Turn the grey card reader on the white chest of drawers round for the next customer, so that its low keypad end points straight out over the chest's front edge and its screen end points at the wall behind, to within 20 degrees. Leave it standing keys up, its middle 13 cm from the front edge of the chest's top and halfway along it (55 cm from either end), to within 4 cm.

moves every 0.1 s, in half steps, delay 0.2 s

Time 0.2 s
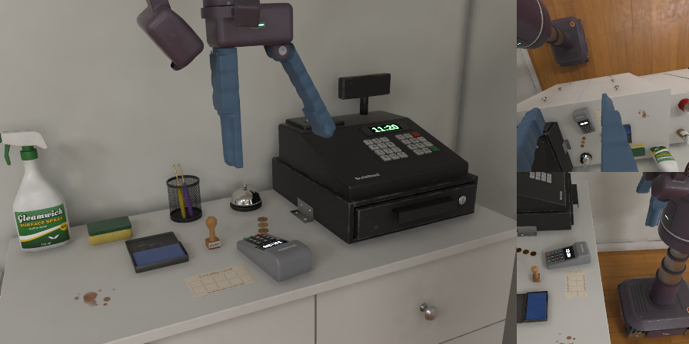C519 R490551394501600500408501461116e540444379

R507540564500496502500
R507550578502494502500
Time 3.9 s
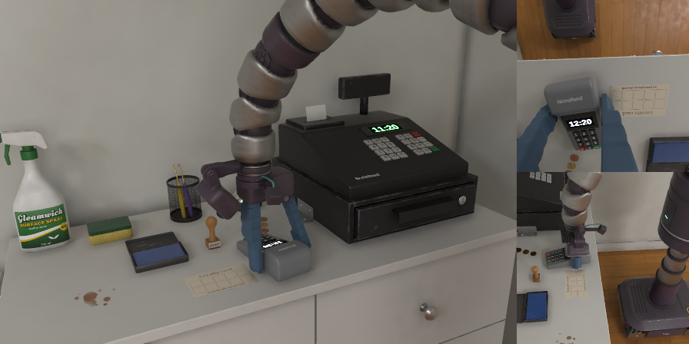C519 R495623453501600500414500449094e525499428

hold
R502498500500500500474
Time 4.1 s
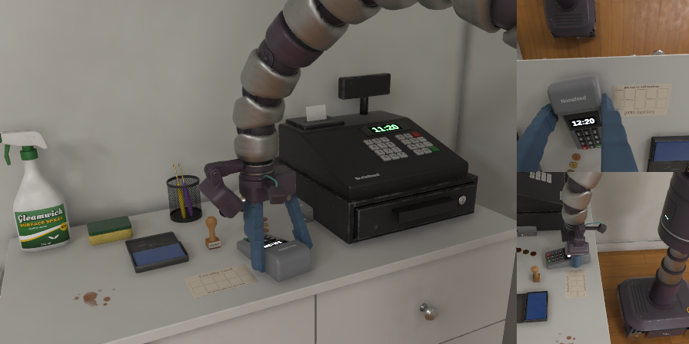C519 R495623453500600500414500449094e526499428

hold
hold
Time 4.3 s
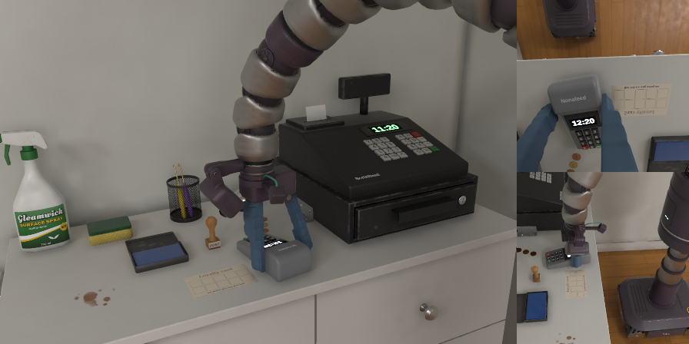C519 R495623453500600500414500449090e526499428

hold
R502494498500500500490
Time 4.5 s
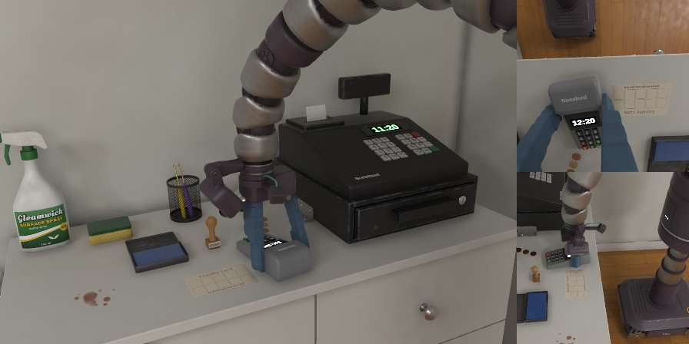C519 R495623453500600500414500449086e526499428

R504484499500500500490
R506470501500500500490
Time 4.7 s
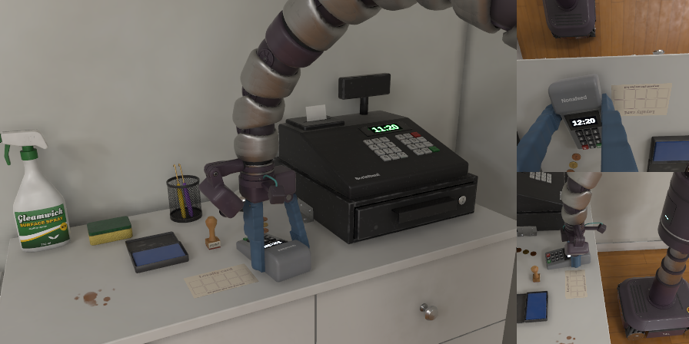C519 R495623453501600500414500449086e526499428

R513458508
R518456511
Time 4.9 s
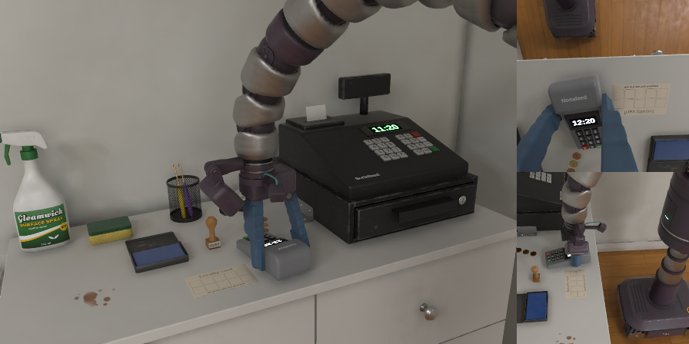C519 R496621453500600500414500449086e527497428

R513468508
R506484503
